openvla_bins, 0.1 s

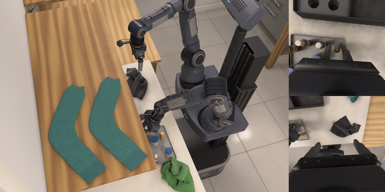R -39 -186 1567, -3 57 82, -30 -79 54, 110. L -3 188 1590, -41 61 67, -30 -79 54, 36. Base. Camera 1466, 3 -57 -82

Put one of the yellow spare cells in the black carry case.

128 128 128 128 128 128 255 128 128 128 128 128 128 0 128 128 128
